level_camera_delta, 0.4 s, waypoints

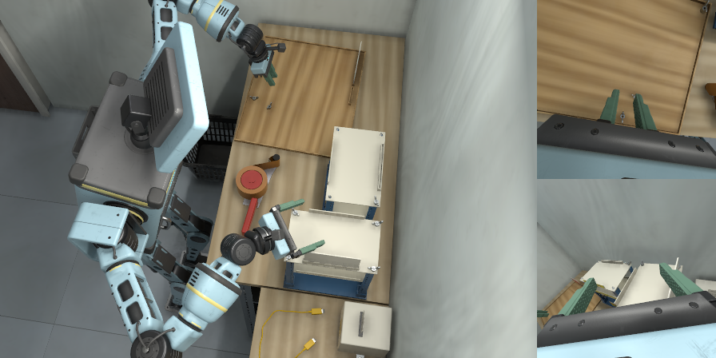R 77 1369 583, 86 26 44, 41 14 -90, 110. L -20 1645 1260, 35 93 -8, -23 0 -97, 26. Base. Camera 1778, -2 89 46, 100 2 0

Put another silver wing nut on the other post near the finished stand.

R500500500 L433561509500488501500 B500500500
